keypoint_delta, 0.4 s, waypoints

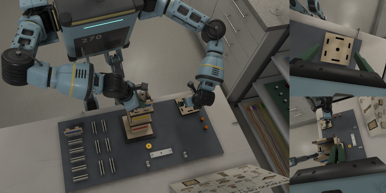R 54 931 550, 56 82 14, 26 -1 -96, 5. L 314 1184 718, -13 91 40, 95 0 31, 110. Base. Camera 1250, 6 84 53, 100 -7 0

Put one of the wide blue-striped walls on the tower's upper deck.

R499500501500500495498500506 L500500500 B500500500
